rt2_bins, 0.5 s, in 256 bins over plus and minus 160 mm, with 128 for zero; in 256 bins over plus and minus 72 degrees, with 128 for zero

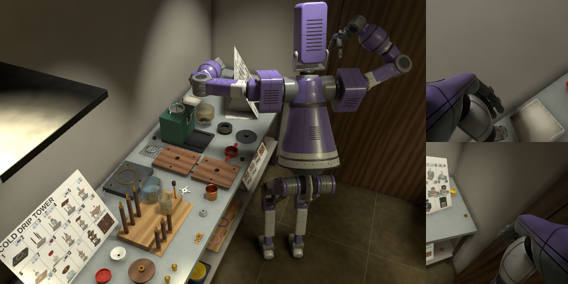R 423 -251 401, 0 0 -100, 99 16 0, 96, tips 15 -12 123, 21 106 124, 4 106 125, -13 107 122. L 528 500 155, 9 16 -98, -49 -85 -18, 21, tips 15 -29 124, 24 -65 126, 6 -64 125, -10 -40 67. Base. Camera -1406 555 1313, 77 -6 -64, -7 -100 1

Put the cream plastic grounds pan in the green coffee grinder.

0 128 128 128 128 128 128 0 128 128 128 128 128 128 128 128 128 128 128 128 131 130 84 129 127 130 200 128 128 128 128 128 128 128 128 128 128 128 128 128 128 128
